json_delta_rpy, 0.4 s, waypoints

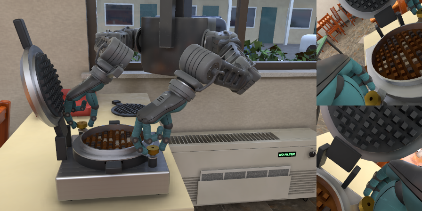R 696 16 968, 1 0 -100, 62 -78 0, 31, tips 15 24 124, 23 69 125, 6 69 125, -10 40 65. L 741 271 970, 0 0 -100, -75 67 0, 30, tips 15 -24 124, 24 -69 125, 7 -69 125, -10 -40 65. Base. Camera 1285 556 1261, -85 -43 -29, -45 89 2

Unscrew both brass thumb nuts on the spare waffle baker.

{"right": {"position": {"x": 0.1, "y": -1.5, "z": -0.5}, "rotation": {"roll": -0.2, "pitch": 0.0, "yaw": 0.0}, "grip": 0.30, "thumb": {"thumb_x": 0.4, "thumb_y": 0.3, "thumb_z": -0.1}, "index": {"index_x": 0.0, "index_y": -2.5, "index_z": 0.0}, "middle": {"middle_x": 0.0, "middle_y": -3.5, "middle_z": 0.0}, "ring": {"ring_x": 0.0, "ring_y": 0.0, "ring_z": 0.1}}, "left": {"position": {"x": -0.4, "y": -0.7, "z": -0.9}, "rotation": {"roll": 0.0, "pitch": 0.0, "yaw": 0.1}, "grip": 0.26, "thumb": {"thumb_x": 0.0, "thumb_y": -4.0, "thumb_z": 0.0}, "index": {"index_x": 0.0, "index_y": 2.5, "index_z": 0.0}, "middle": {"middle_x": 0.0, "middle_y": 3.0, "middle_z": 0.0}, "ring": {"ring_x": -0.1, "ring_y": -0.2, "ring_z": 0.6}}, "base": {"forward": 0.1, "left": 0.0, "turn_left": 0.0}}
